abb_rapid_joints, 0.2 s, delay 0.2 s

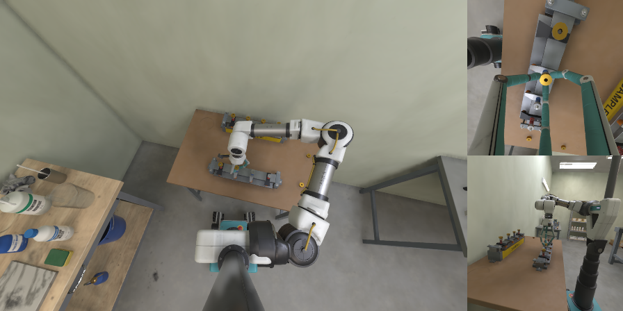R joints 107 28 -109 112 -82 74 -72, 397 -15 108, 0 0 -100, 89 -46 0, 21, tips 0 -16 198, 16 9 199, -13 9 199. Torso joints 372. Base. Camera 60 -5 1025, 41 1 -91, 2 -100 0
MoveAbsJ [106.7,28.1,-109.3,112.3,-82.1,74.1,-71.7], vmax, fine, tool0;
g_MoveTo 20.7;
Set_thumb [0.0,-15.9,198.1];
Set_index [16.1,8.7,199.2];
Set_middle [-13.3,9.1,198.8];
Set_torso [372.2];
Set_base [0.0,0.0,0.0];

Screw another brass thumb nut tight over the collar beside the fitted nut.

MoveAbsJ [109.1,27.0,-112.3,112.0,-80.5,71.5,-9.6], vmax, fine, tool0;
g_MoveTo 5.8;
Set_thumb [0.0,-2.9,194.1];
Set_index [-6.8,-1.7,190.2];
Set_middle [6.9,-1.6,190.8];
Set_base [0.0,0.1,0.0];
